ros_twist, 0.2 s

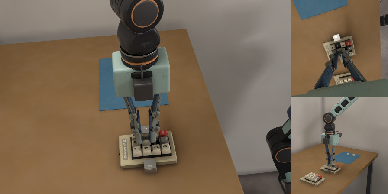R 579 183 58, -1 0 -100, -100 -2 1, 15. Base. Camera 592 695 590, -3 -76 -65, -100 7 -4

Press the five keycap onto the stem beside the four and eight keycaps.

twist: {linear: {x: -0.002, y: -0.002, z: -0.017}, angular: {x: 0.00, y: 0.00, z: 0.00}}
gripper: {position: 0.011}
cmd_vel: {linear: {x: 0.000, y: 0.000}, angular: {z: 0.00}}
